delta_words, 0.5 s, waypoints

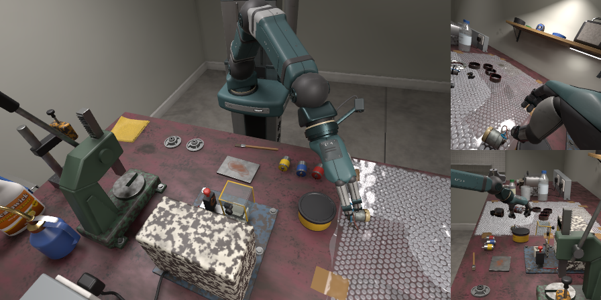R 206 464 309, 33 92 -21, -15 -16 -98, 42, tips 15 18 124, 21 75 125, 4 75 125. Camera 1452, -8 69 72, 99 12 0

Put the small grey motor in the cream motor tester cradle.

R right 40 down 19 near 13 tipnear 1 ccw 1 tipright 2 open 1t500500500i500500500m500500500
